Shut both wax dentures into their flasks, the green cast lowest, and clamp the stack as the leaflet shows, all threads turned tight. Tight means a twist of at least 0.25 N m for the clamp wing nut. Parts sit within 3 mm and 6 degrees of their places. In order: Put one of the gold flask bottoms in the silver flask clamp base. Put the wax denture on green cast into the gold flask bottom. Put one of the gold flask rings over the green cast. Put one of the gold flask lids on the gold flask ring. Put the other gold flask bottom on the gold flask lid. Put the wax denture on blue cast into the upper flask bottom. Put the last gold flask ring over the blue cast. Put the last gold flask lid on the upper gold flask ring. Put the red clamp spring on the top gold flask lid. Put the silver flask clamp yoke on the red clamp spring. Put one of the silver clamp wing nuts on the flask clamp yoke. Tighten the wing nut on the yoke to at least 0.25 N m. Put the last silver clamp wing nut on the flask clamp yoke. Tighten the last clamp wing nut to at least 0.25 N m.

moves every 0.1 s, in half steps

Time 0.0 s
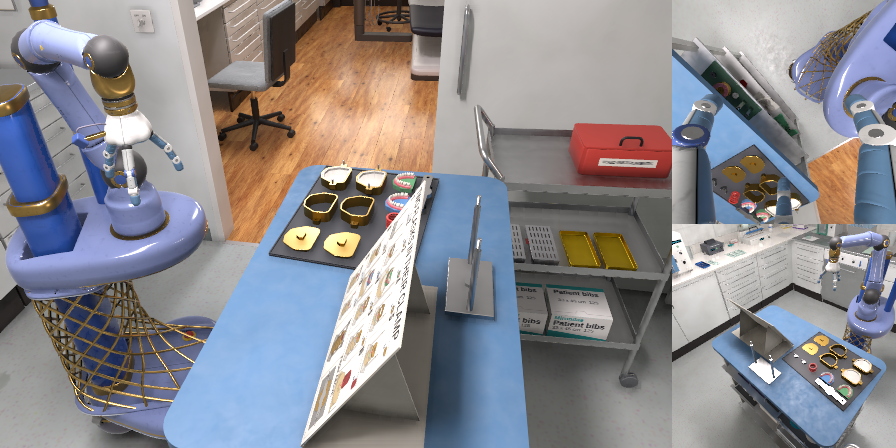C535 R395635489500600500484500599142t500418647i571541647m429541647e333584542

hold
R500496500
R500484500e500486500
R500470500e500468500
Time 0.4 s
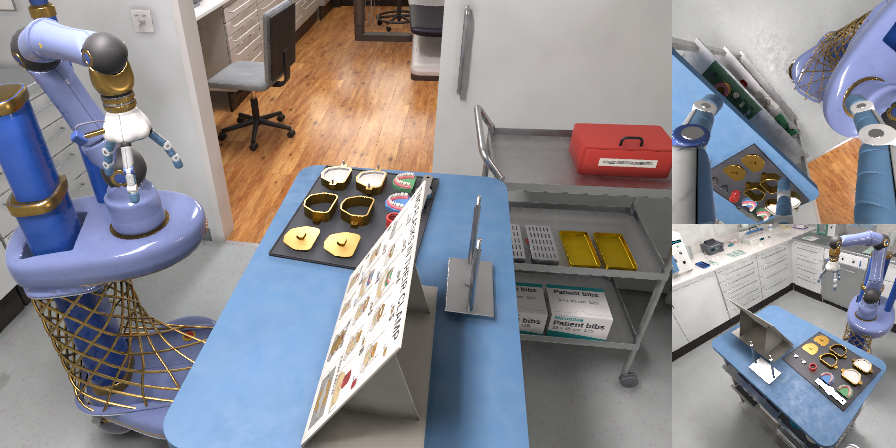C535 R395633489500600500484500599142t500418647i571541647m429541647e333583542

R500458500e500456500
R500448500e502454501
R500446500e503456499
R500450500e503456499
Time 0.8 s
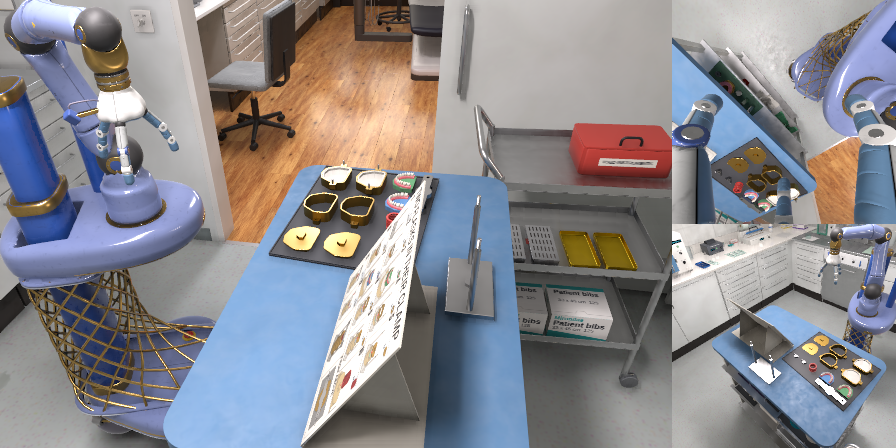C535 R395624489500600500484500599142t500418647i571541647m429541647e334574542

R500456500e500458500
R500458500e500458500
R500460500e500458500
R500460500e500458500
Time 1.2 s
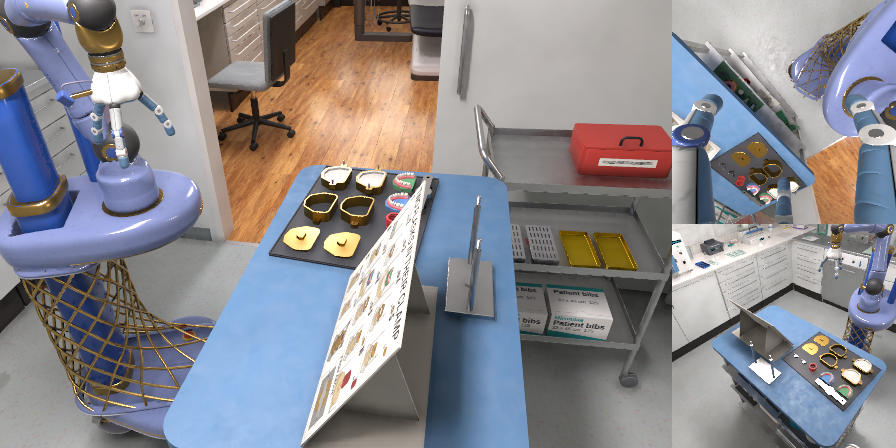C535 R395614489500600500484500599142t500418647i571541647m429541647e334565542

R500458500e500458500
R500458500e500458500
R500462500e498458499
R500474500e498460499
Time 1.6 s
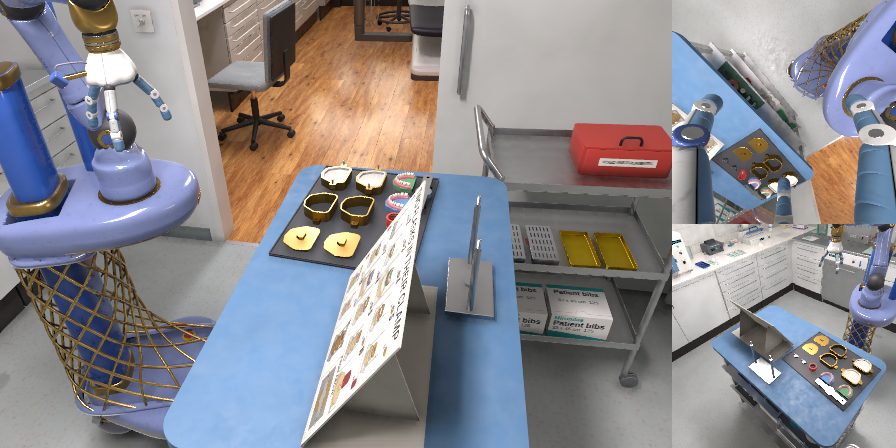C535 R395606489500600500484500599142t500418647i571541647m429541647e334556542

hold
hold
hold
hold
hold
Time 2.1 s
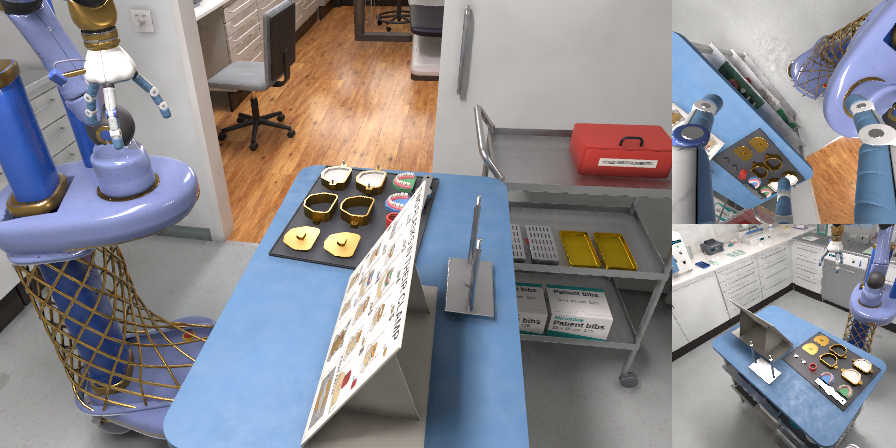C535 R395605489500600500484500599142t500418647i571541647m429541647e333553542

R516498508t500503500i498499500m502499500
R534498517t500508500i493496500m507496500
R558498529t500512500i490494500m510494500
R577500538502500501500t500510500i491495500m509495500
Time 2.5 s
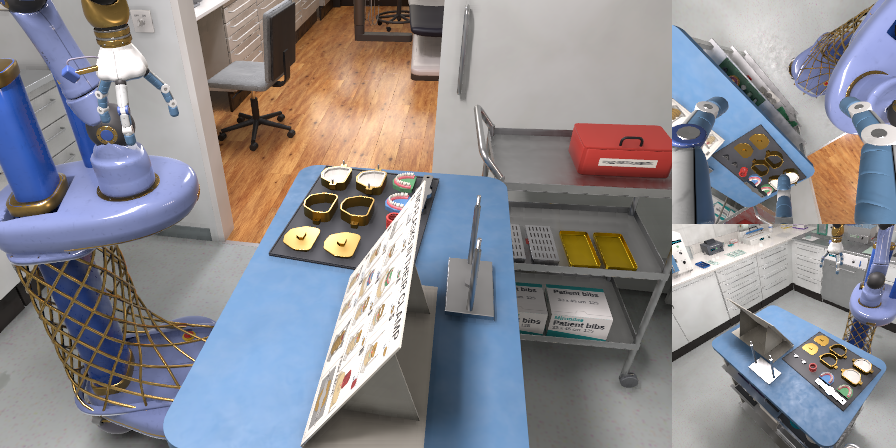C535 R401605492500600500484500599132t500426647i564537647m436537647e337552542

R592504550t500508500i491495500m509495500
R597510555t500506500i497498500m503498500
R593520562t500505500i497498500m503498500
R587530568499498497500t500497500i496498500m504498500
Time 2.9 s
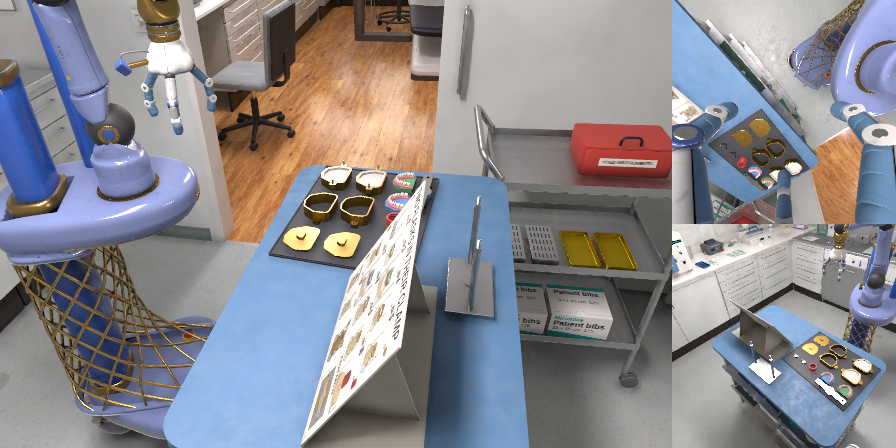C535 R418607502499600500484500599115t500435647i557533647m443533647e351550545

R580540573t500506501i483490500m517490500
R574546574t500500499i499500500m501500500
R573548576t500509500i493496500m507496500
R573548576t500499499i508504499m492504499
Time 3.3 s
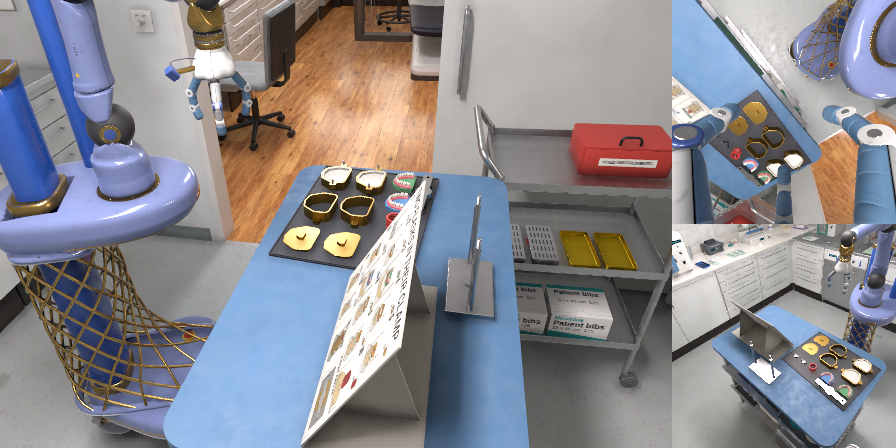C535 R437617519499600500483500599102t500438647i550529647m450529647e361550548

R573550576t500498500
R573550576501498498500
R573548576
R571548575i501501500m499501500
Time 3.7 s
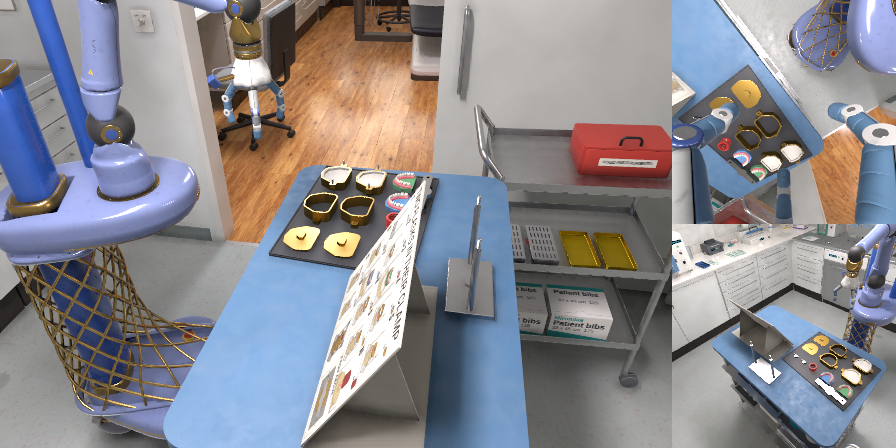C535 R452627535499600500483500598110t500437647i555531646m445531646e374551554

R573548576
R573550576
R573550576499498497500
R573548576
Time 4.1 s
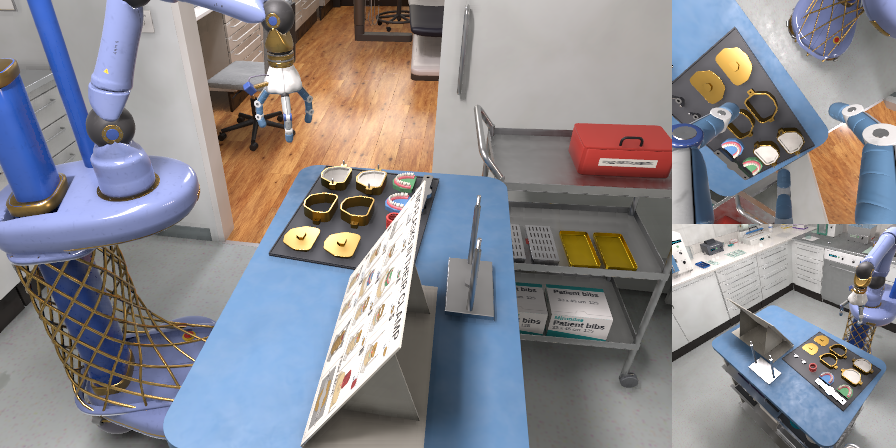C535 R467638551499600500482500598111t500436647i555532647m445532647e388556562

R573548576
R574550574e567546544
R574550574e567552544
R571552575e565556540
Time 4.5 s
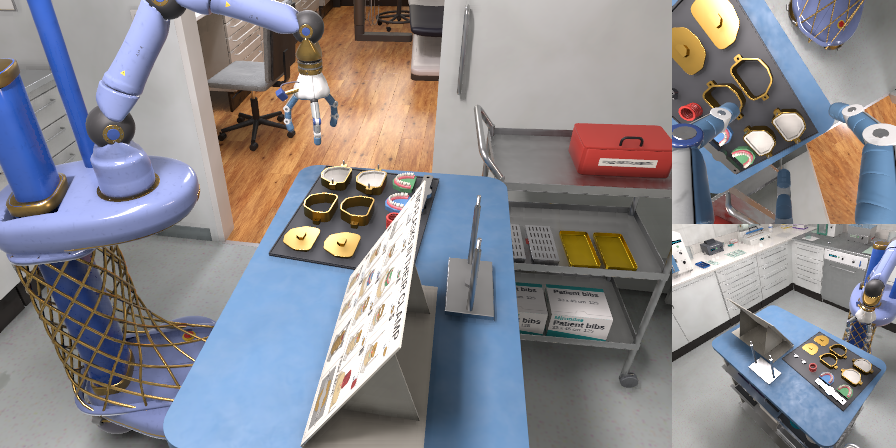C535 R482648566499600500482500598111t500436647i555532647m445532647e403566571

R565564566
R555578555501498498500
R536580536
R519572519
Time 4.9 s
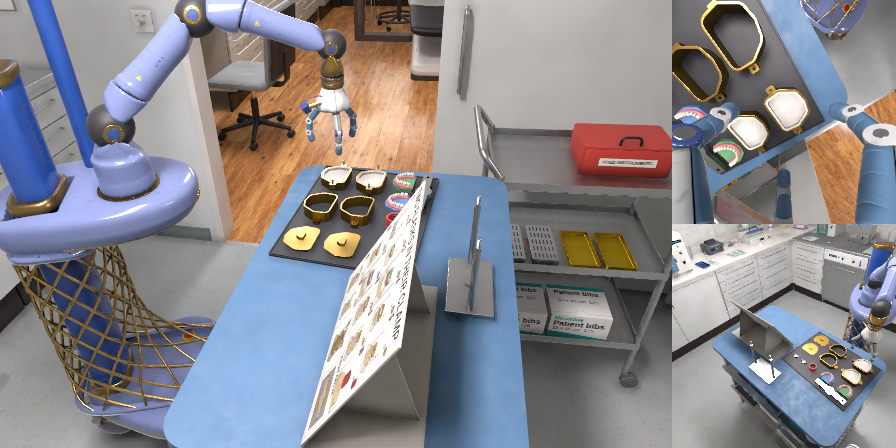C535 R493664578498600500481500598111t500436647i555532647m445532647e415578576

R509550505
R503532499
R501514498
R500504500
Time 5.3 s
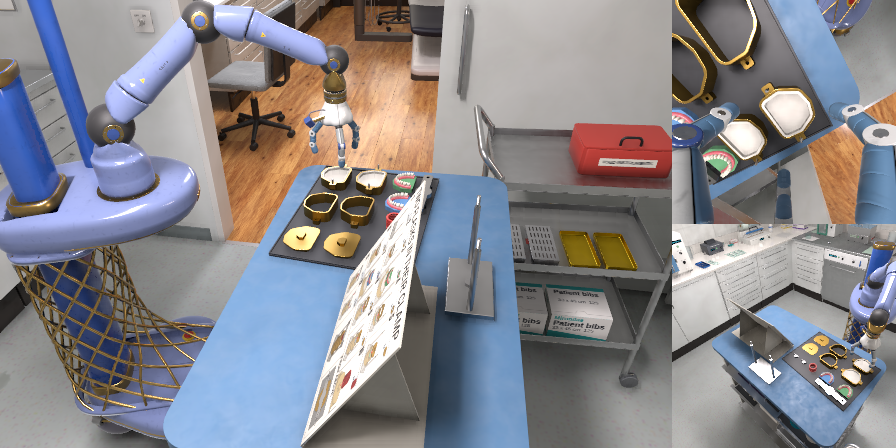C535 R494671579499600500481500598111t500436647i555532647m445532647e417581577

R500500500
hold
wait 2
R501514506500496500500
R501532510498494499500
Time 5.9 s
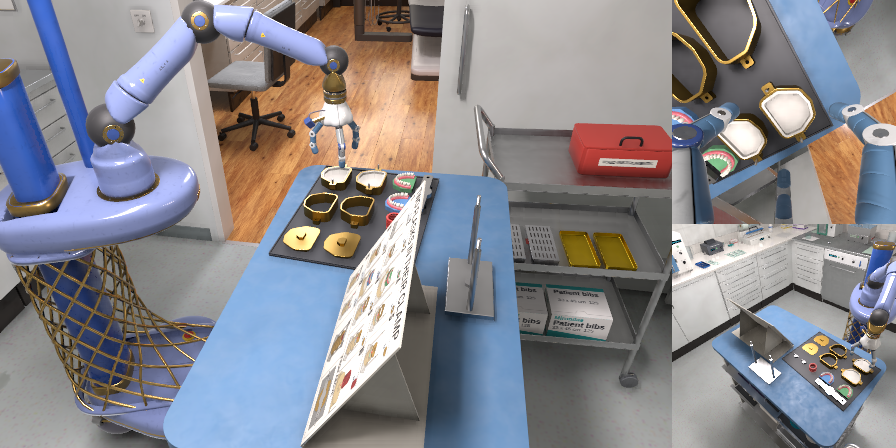C535 R494672579500600500480500598111t500436647i555532647m445532647e418581577

R502554508
R502568504500498500500
R500564500
R500548500e511518509
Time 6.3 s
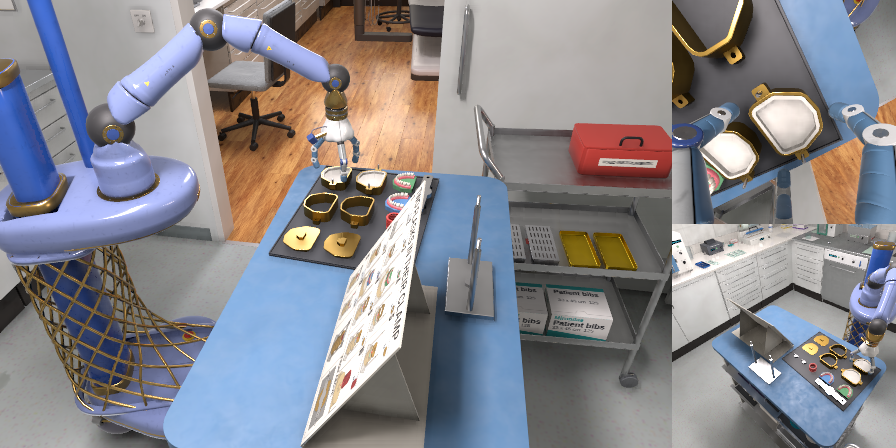C535 R494685580499600500478500598111t500436647i555532647m445532647e421586579

R499532502e504512509
R499522502e504508505
R498512499e502504501
hold
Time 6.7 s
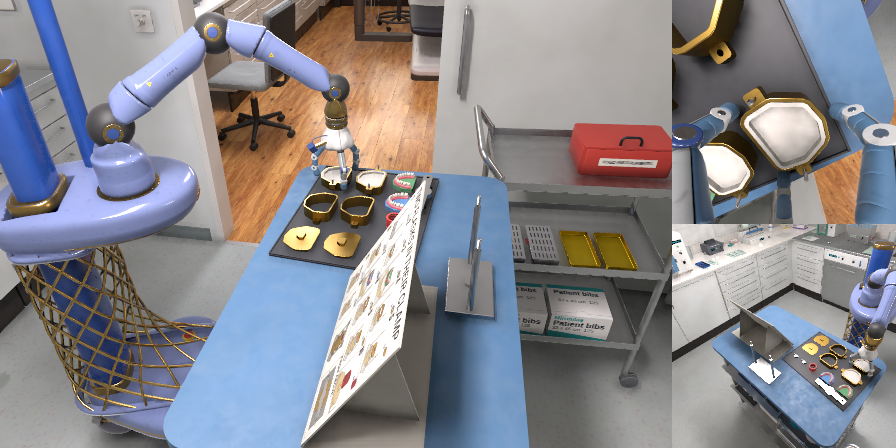C535 R494690580499600500478500598111t500436647i555532647m445532647e422589580

hold
Rt500503500i497499500m503499500
Rt500506500i495498500m505498500
Ri495497500m505497500
Rt500503500i496497500m504497500
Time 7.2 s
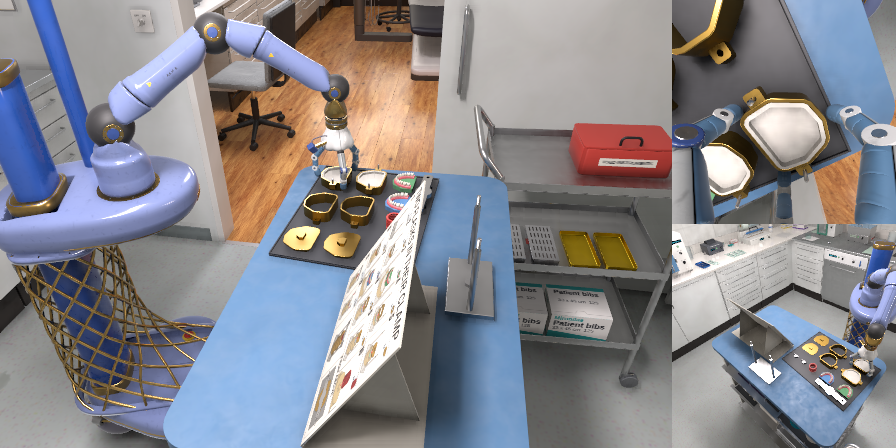C535 R494690580500600500478500598102t500441647i551530646m449530646e422589580

Ri496497500m504497500
Rt500501500i495497500m504497500
Rt500503500i499500500m505497500
Ri494497500m506497500
Rt500515499i480488498m519489498
Rt500525497i467481493m532482493
Rt500529496i463478491m536480491
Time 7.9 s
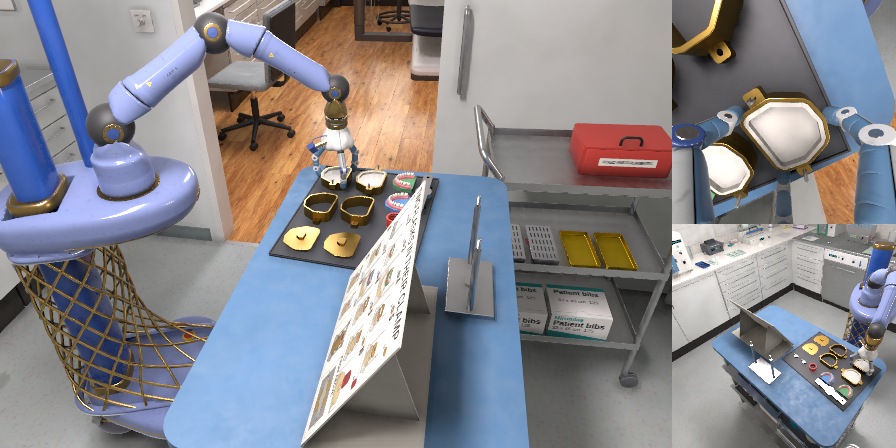C535 R494690581500600500478500598093t500444647i548528646m454526646e422589580

hold
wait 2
R500490500m535482491
R500478500
R500458500
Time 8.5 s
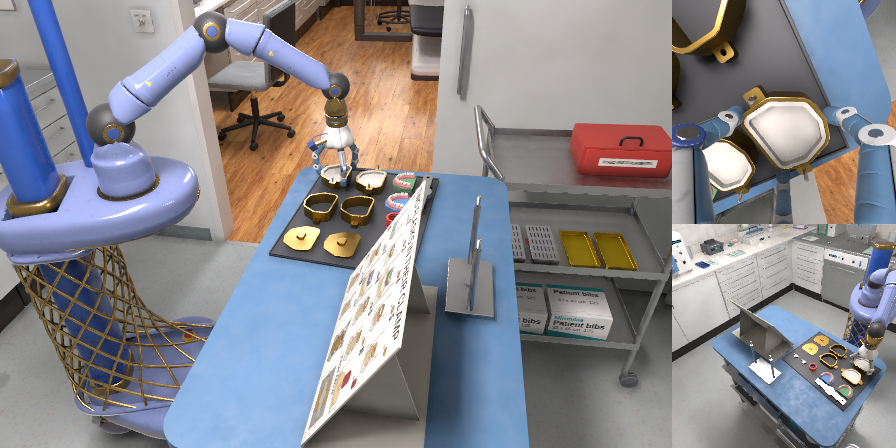C535 R494688581500600500478500598093t500444647i548528646m454525647e422588580

R498440499
R493414496500506500500
R485396493500516500500
R472388488500532500500
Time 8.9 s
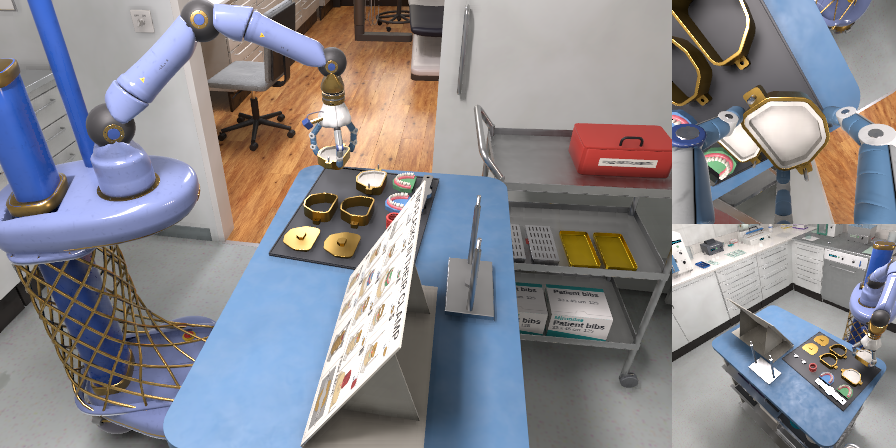C535 R493670580500600500486500599093t500444647i548528646m454525647e417580578

R458390484500548500500e444444499
R444398477500562500500i464477490m535483491e434442499
R434404473502570501500e430442495
R429408470502576501500
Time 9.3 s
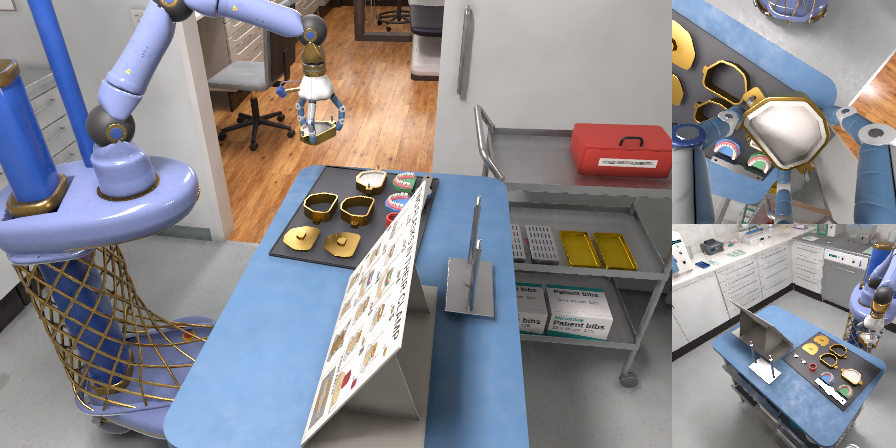C535 R481650575501600501531499595093t500444647i548527646m455526647e403568577

R427408469501580503500
R427410469501580503500
R429410470499580502500
R427410469499576502500
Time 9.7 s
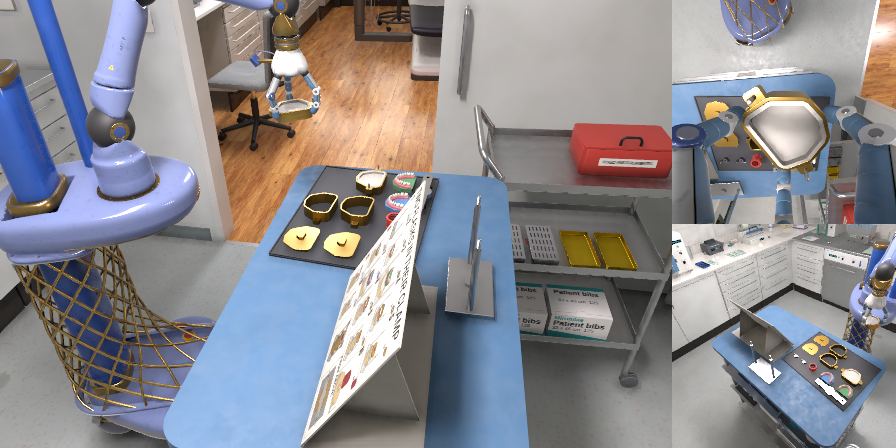C535 R466631569501600500577499564093t500444647i549527646m455526647e387557572

R428412468501570503500
R435418472501558503500
R445428475501546503500
R459446482501530503500
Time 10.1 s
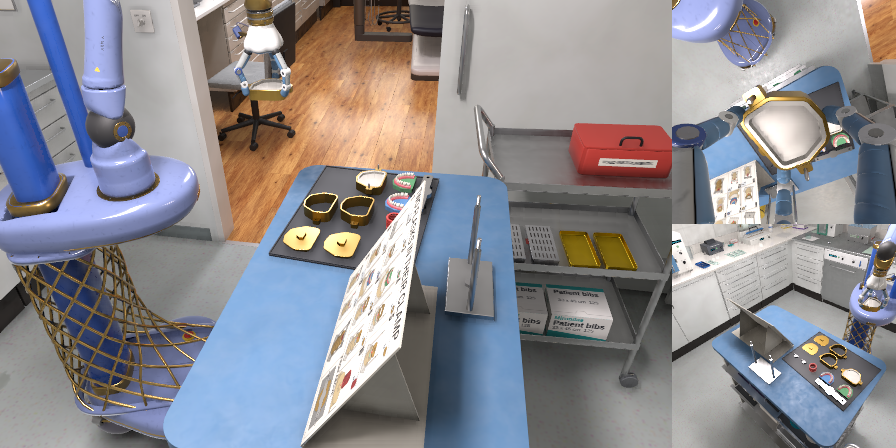C535 R455617564501600500594499533093t500444647i549527646m455526647e372551562

R472464488499518502500
R487480494499508502500
hold
hold
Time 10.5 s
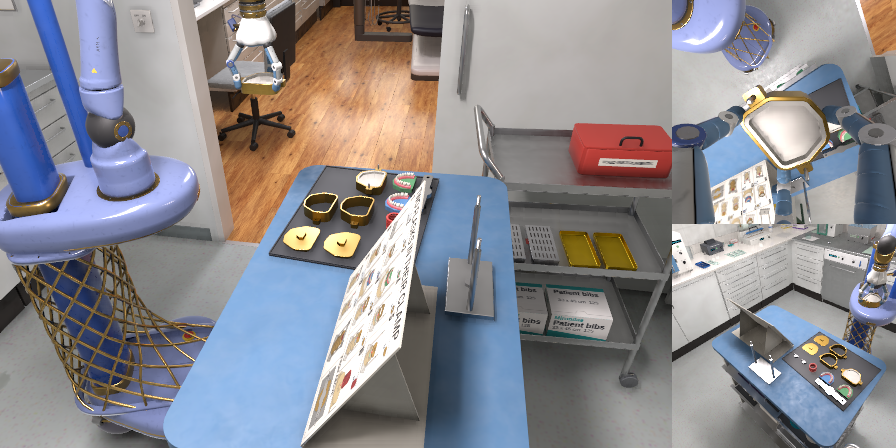C535 R451612562501600500597499525093t500444647i549527646m455526647e369551558

hold
B500499500
B499497500
B498493500
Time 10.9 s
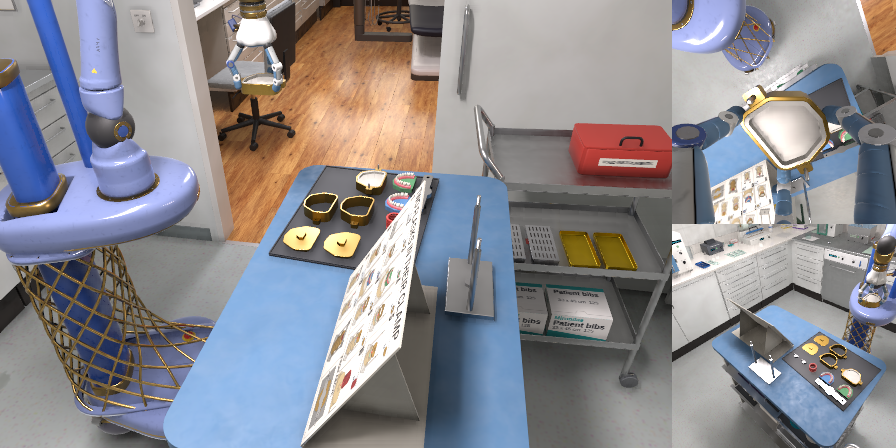C535 R451613561500600500597500525093t500444647i549527646m455526647e369551558

B497489500
B496485500
R498498499 B495481500
B494477500
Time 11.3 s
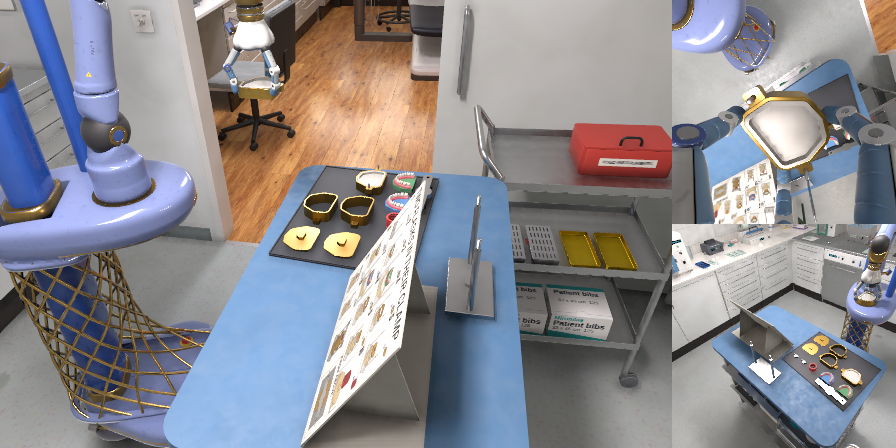C535 R450613554500600500597500525093t500444647i549527646m455526647e369551552

B493473500
B492470501
B491467501
B490464500
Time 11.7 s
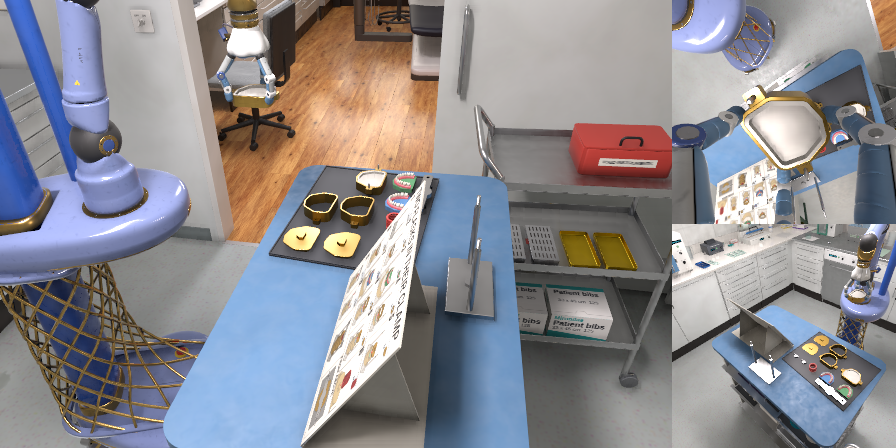C535 R449613541500600500597500525093t500444647i549527646m455526647e367551539

Ri464478491m534484491 B489460500
B489458500
B488455501
B487453500
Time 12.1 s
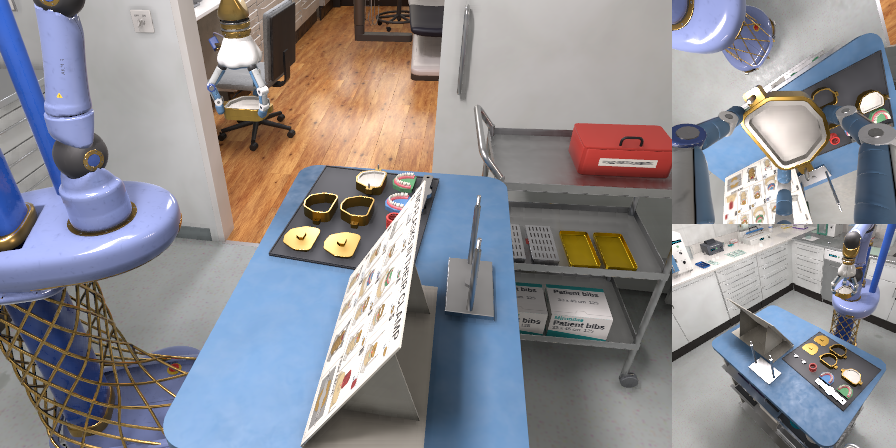C535 R447613523500600500597500525093t500444647i549527647m456526647e365551521

B487451500
B487449500
B486448501
B485446501
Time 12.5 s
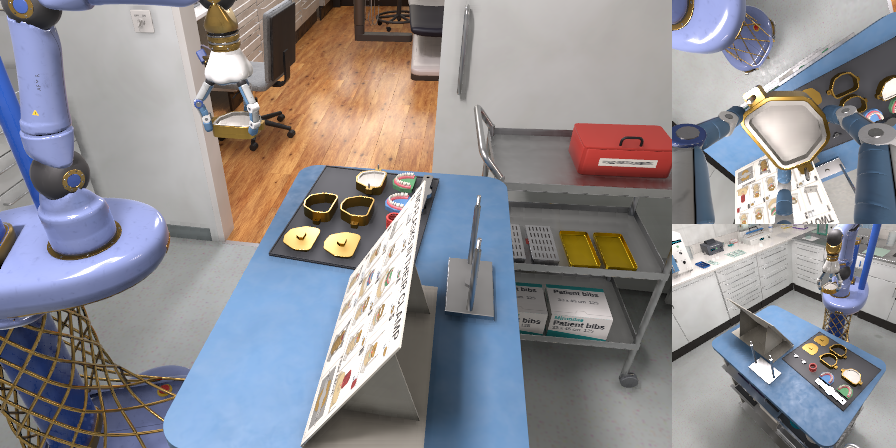C535 R445613501500600500597500525093t500444647i549527647m456526647e363551500

B485446501
Rt501527496i463479490m533483491 B485445500
B485445500
B486445500
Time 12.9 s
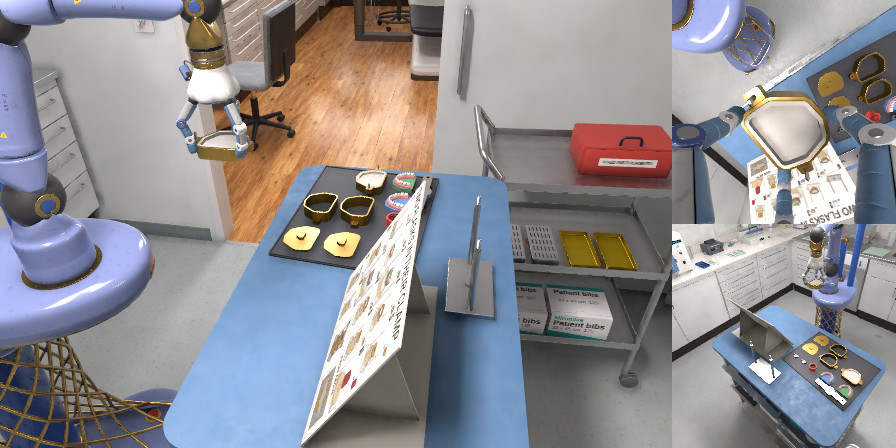C535 R442613480500600500597500525093t500444647i549527647m455526647e360551476

B486445501
B485445501
B485446500
B486447500
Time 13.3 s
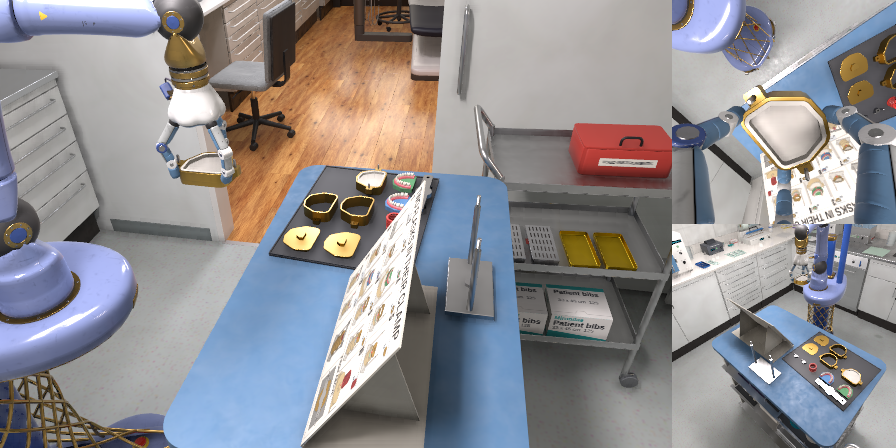C535 R439613454500600500597500526093t500444647i549527647m455526647e358551453

B487449501
B487450501
B487453500
B487455500
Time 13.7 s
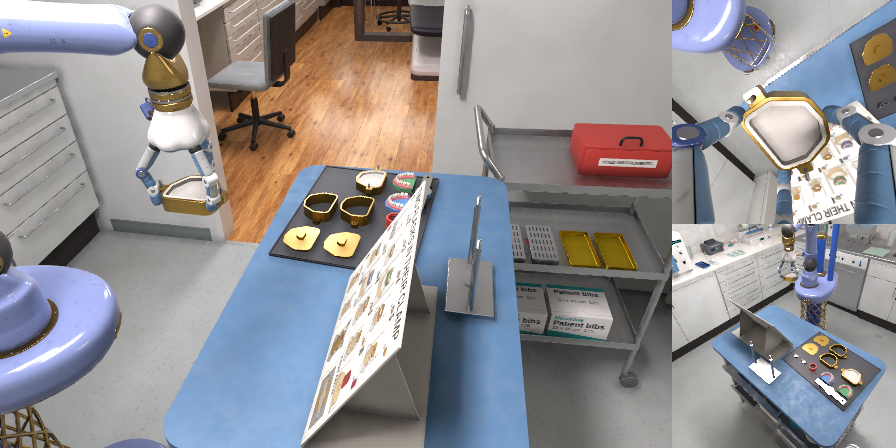C535 R437613433500600500597500526093t500444647i549527647m455526647e356551431

Rt501527496i463479490m532483491 B488457500
B489460500
B490462501
Rt501527497i462478490 B491466501
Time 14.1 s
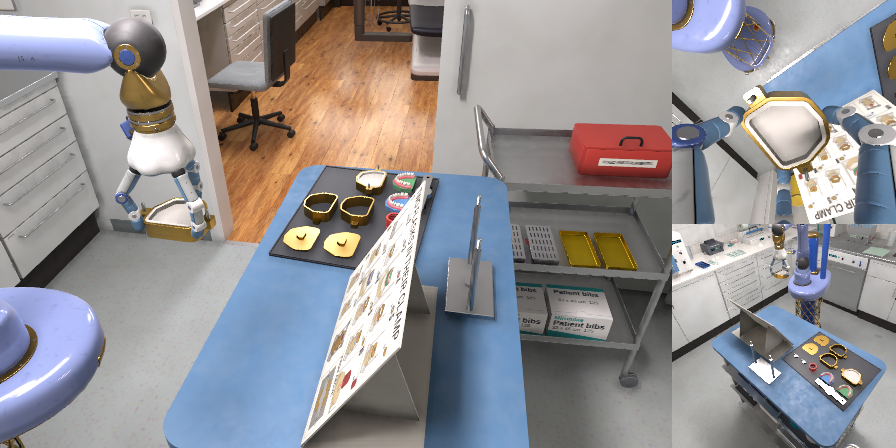C535 R435613416500600500597500526093t500444646i548528647m455526647e354551414

B492469500
B492472500
B493476500
B495479500
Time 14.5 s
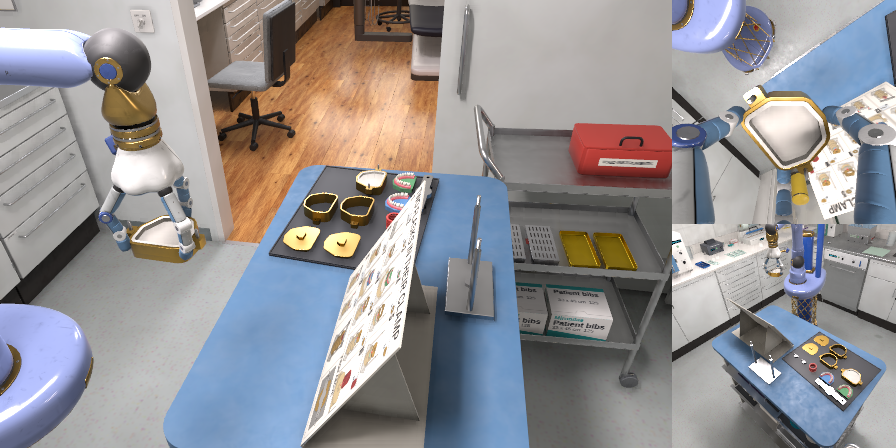C535 R434613405500600500597500526093t500444647i548528647m455526647e352551402

B496483500
Rt501527496m532484492 B497487500
B497492500
B499496500
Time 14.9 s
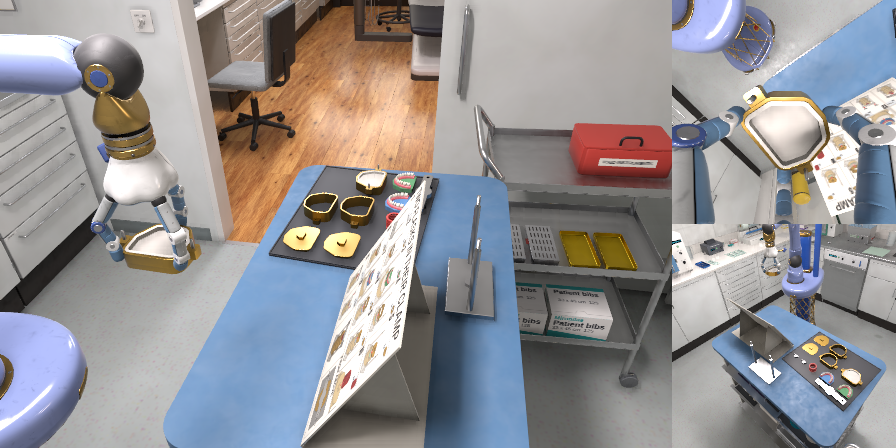C535 R434613400500600500597500526093t500444647i548528647m455526647e352551396

B499498502
B499496506
B498492511
B498487518
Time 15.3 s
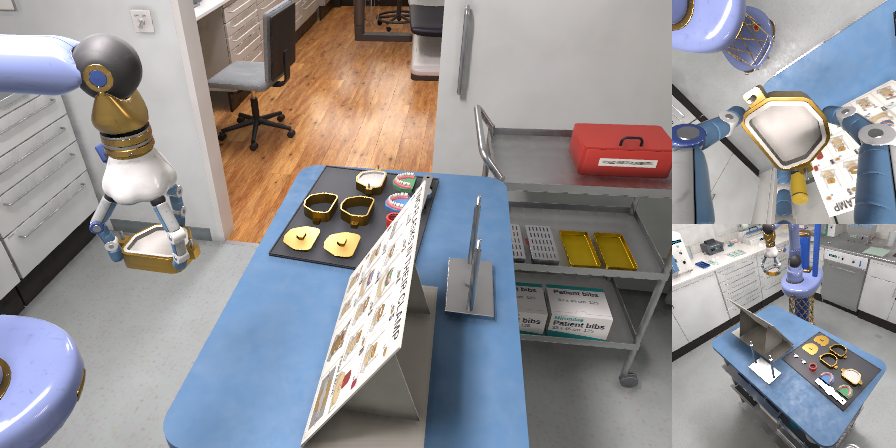C535 R433613400500600500596500528093t500444647i548528647m455526647e351551394

B497483525
B496479531
B495475537
Rt501527496m531485492 B494471543
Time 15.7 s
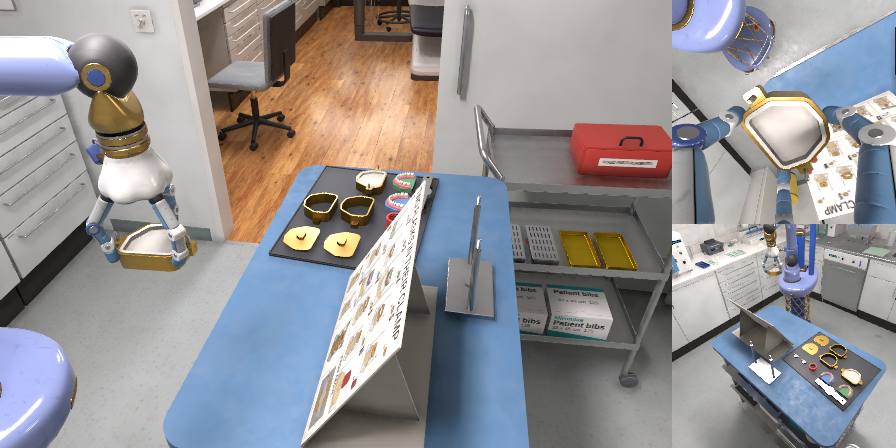C535 R431613401500600500593500537093t500444647i548528647m455526647e351551388

B493467548
B493463553
B493460558
B492457562
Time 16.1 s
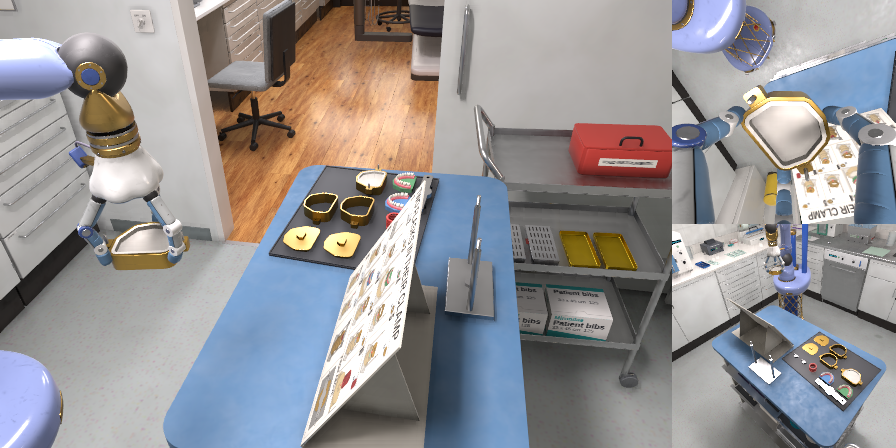C535 R428613402500600500586500551093t500444647i548528647m455526647e350551377

B492454567
B492451571
B492449574
B491447576
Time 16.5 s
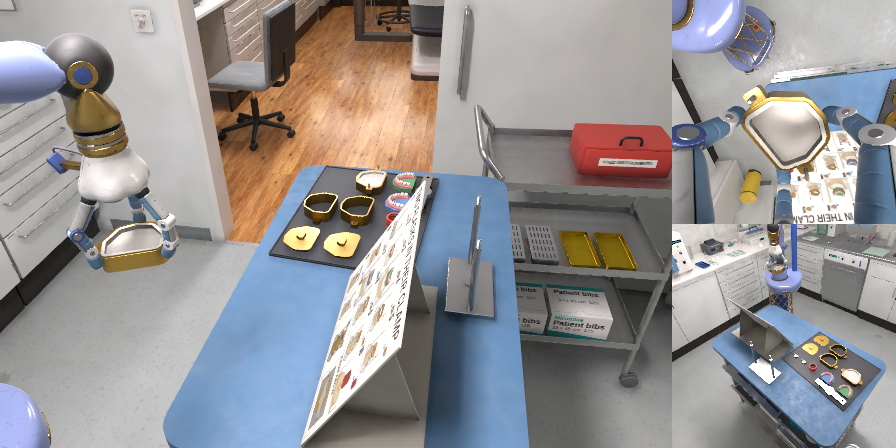C535 R423613402500600500573500568093t500444647i548528647m455526647e352551362

B491446579
B491445580
B491444581
B491443581
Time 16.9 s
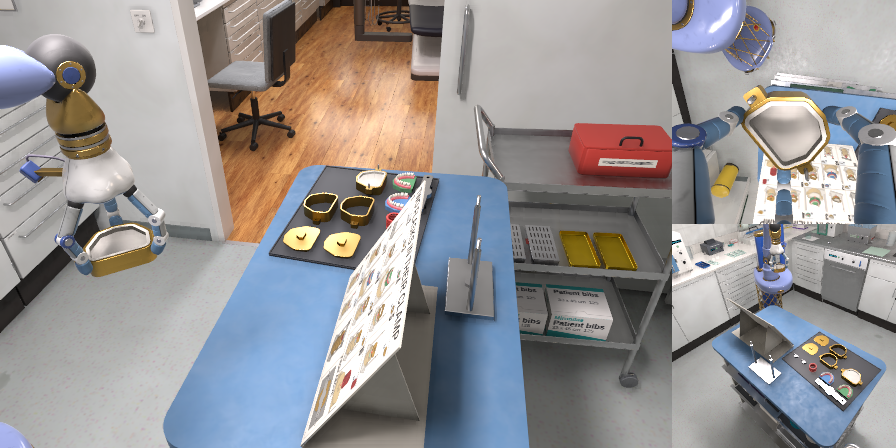C535 R418613402500600500556500583093t500444647i548528647m455526647e358551346

B491443582
Rt501527497i463478490m530486493 B491444581
Rt501527497 B491445581
R500496500t501527496 B491445579
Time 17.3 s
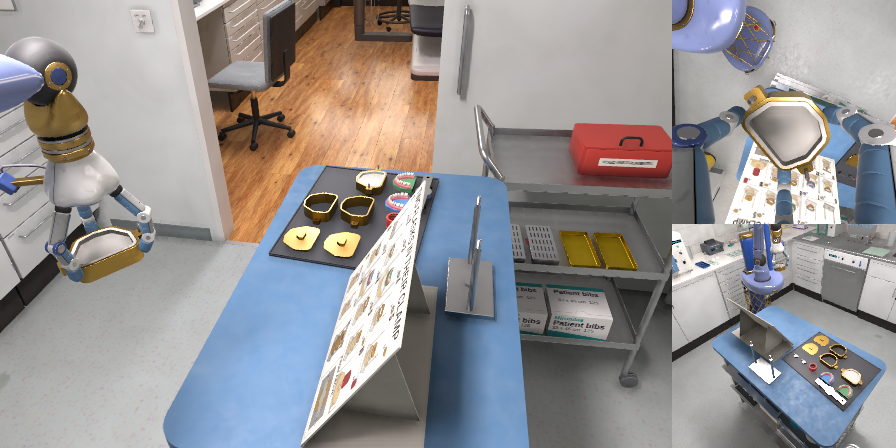C535 R413613399500600500535500594093t500445647i548528647m455526647e368551332

Rt501527496 B491446577
Rt501527496 B492448575
Rt501527496 B492451571
Rt501527496 B492453569
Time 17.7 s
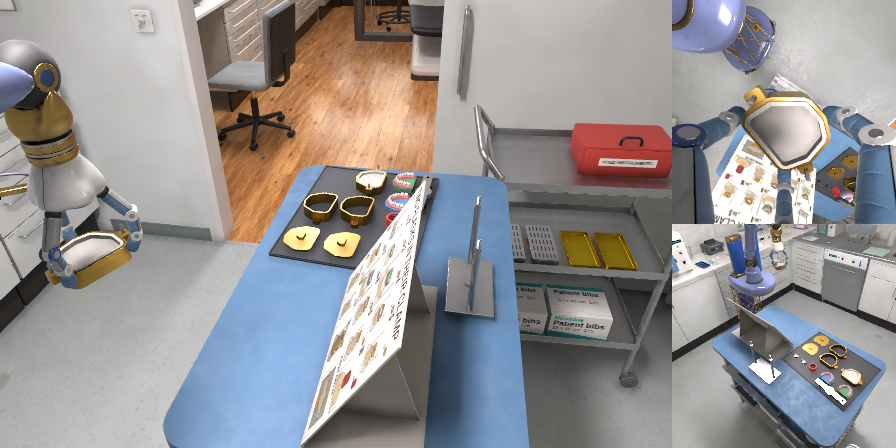C535 R409613397500600500514500599093t500445647i548528647m455526647e380551321

Rt501527496i464478490 B492457563
Rt501527496i463478490 B493459559
Rt501527496 B493462555
Rt501527496 B493465551
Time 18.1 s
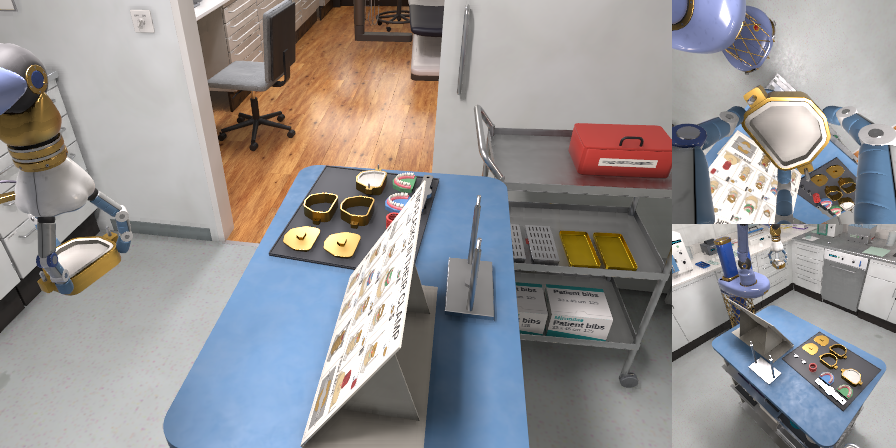C535 R407613394500600500497500600093t500445647i548528647m455526647e391551314

Rt501527496 B494470544
Rt501527496 B495473539
Rt501527496 B496477533
Rt501527496 B496481527
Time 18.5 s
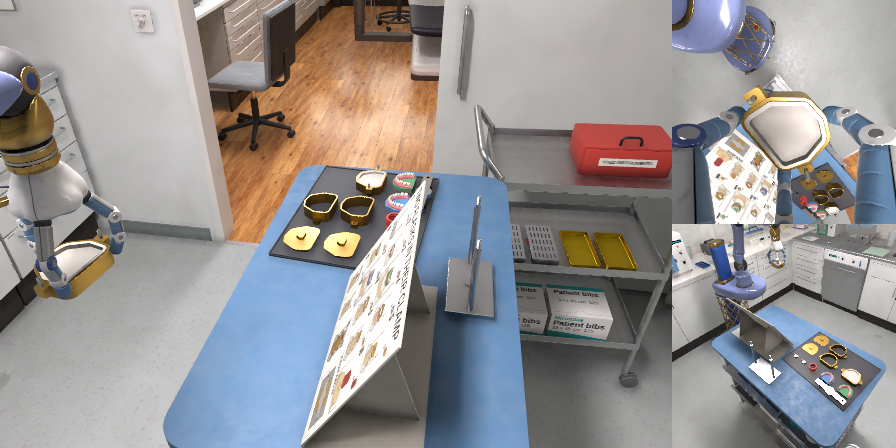C535 R406613392500600500486500599093t500445647i548528647m455526647e399551311

Rt501527496 B497486521
Rt501527496 B498491514
Rt501527496 B499495507
Rt501527496
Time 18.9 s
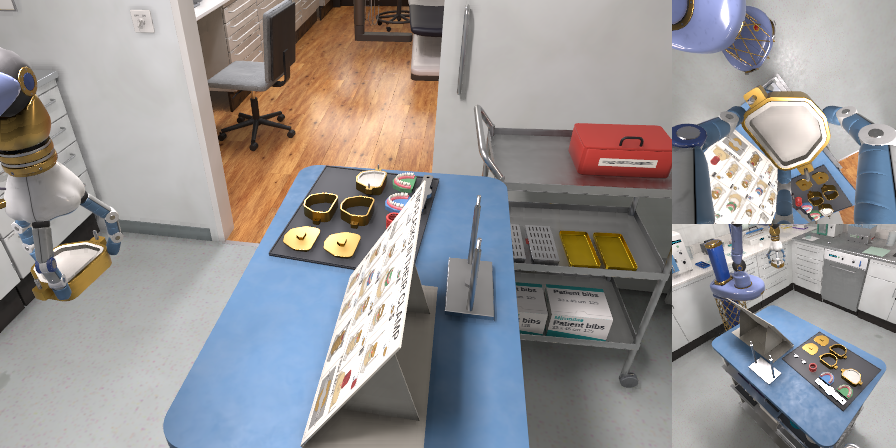C535 R405613392500600500483500599093t500445647i548528647m455526647e402551310

Rt501527496
Rt501527496
Rt501527496
Rt501527496
Rt501527496
Rt501527496
Rt501527496
Rt501527496
Rt501527496
Rt501527496
Rt501527496 B500498500
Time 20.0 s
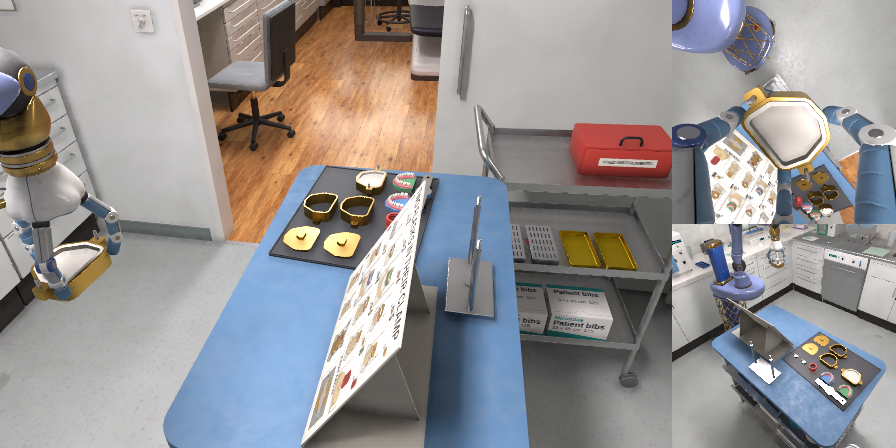C535 R405613392500600500483500599093t500445647i548528647m455526647e402551310

Rt501527496 B499494499
Rt501527496i464478490 B498489499
Rt501527496 B497484499
Rt501527496 B496479499
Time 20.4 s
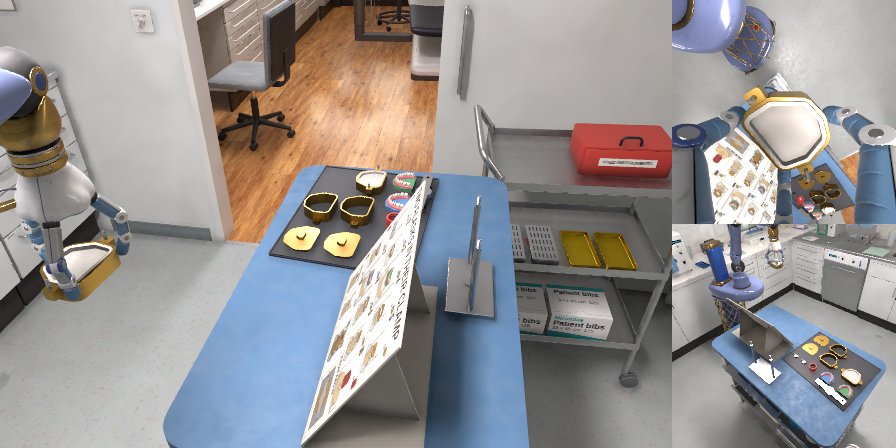C535 R409613391500600500483500599093t500445647i549528647m455526647e407551309

Rt501527496 B495475498
Rt501527496m530486493 B494471497
Rt501527496 B494467497
Rt501526496 B493463497
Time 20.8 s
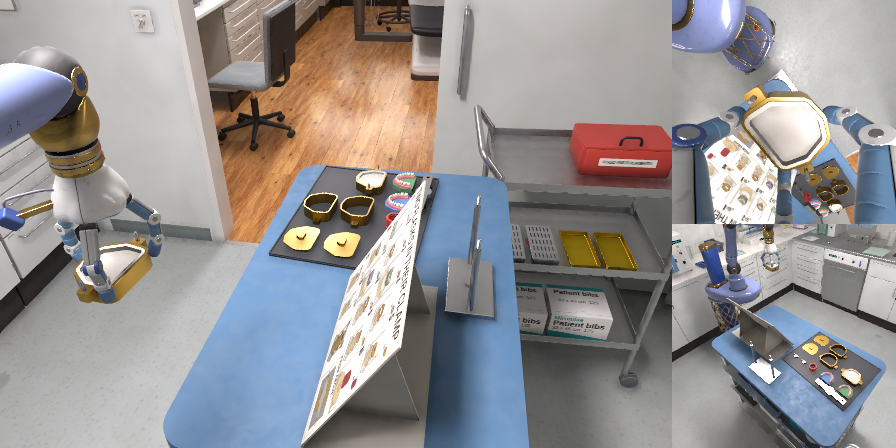C535 R422613390500600500484500599093t500445647i549528647m455526647e419551308

Rt501526496 B493459497
Rt501527496 B492456497
Rt501526496 B491453496
Rt501526496 B490451496
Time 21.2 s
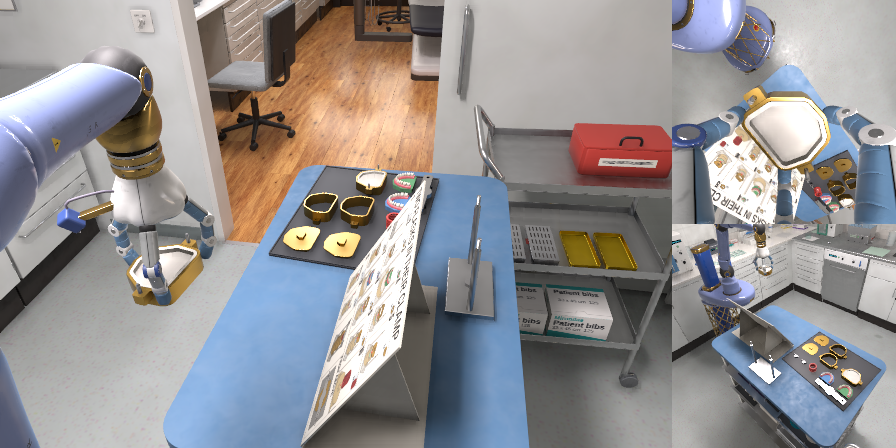C535 R441613388500600500485500599093t500445647i549528647m455527647e437551306

Rt501526496 B490448496
Rt501526496 B490446496
Rt501526496 B490445495
Rt501526496 B489443495
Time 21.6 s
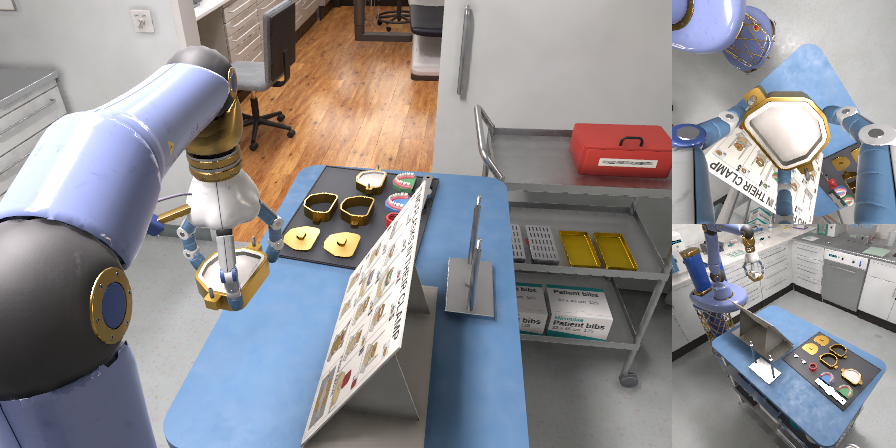C535 R465613384500600500486500599093t500445647i549528647m455527647e460551303

Rt501526496 B489443495
Rt501526496 B489443496
Rt501526496 B490443496
Rt501526496 B490443496
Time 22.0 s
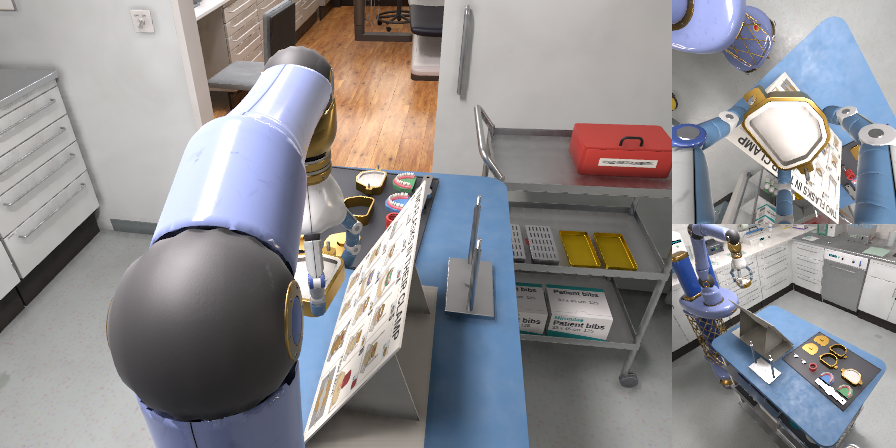C535 R490613381500600500487500599093t500445647i549528647m455527647e484551299

Rt501526496 B489444495
Rt501526496 B489446495
Rt501526496 B490448496
Rt501526496 B491450496
